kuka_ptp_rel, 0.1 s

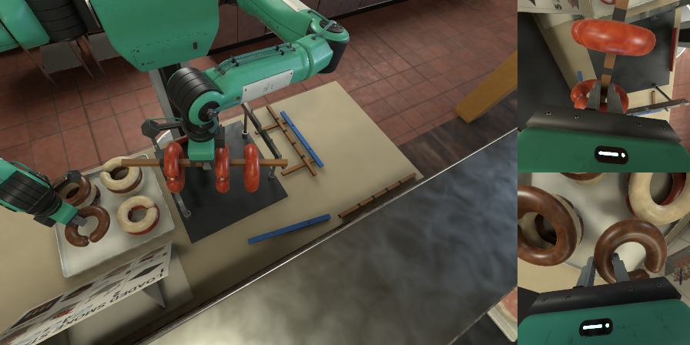R joints 98 78 -123 113 -98 66 88, 455 -450 102, -1 1 -100, 78 63 0, 31. L joints 93 10 -80 87 92 -100 -37, 572 -56 342, -1 -1 -100, -91 40 0, 13. Torso joints 683. Base. Camera 885 -121 864, -39 27 -88, 45 89 7

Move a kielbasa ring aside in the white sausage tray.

R: PTP_REL {A1 -1.45, A2 -0.08, A3 -0.27, A4 -1.50, A5 -0.15, A6 -2.10, A7 -2.39}
R: GRIP(0.0)
L: GRIP(0.0)
